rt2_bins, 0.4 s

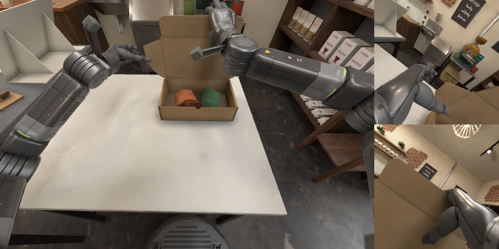R 709 -77 242, 84 12 -52, 51 10 85, 96, tips 16 -16 121, 21 106 123, 4 108 124, -13 107 120, -28 108 100. L 677 175 176, 59 -73 -34, -78 -63 0, 90, tips 15 6 125, 21 -99 125, 4 -99 126, -13 -100 122, -27 -97 106. Base. Head 0 43. Camera 144 1 425, 63 0 -78, 0 -100 0

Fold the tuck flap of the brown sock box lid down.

0 114 128 113 128 127 128 0 127 129 128 128 130 127 128 130 127 128 130 127 128 133 122 127 128 129 128 128 128 17 128 128 128 128 128 128 128 128 128 128 128 128 128 128 128 128 128 128 128 128
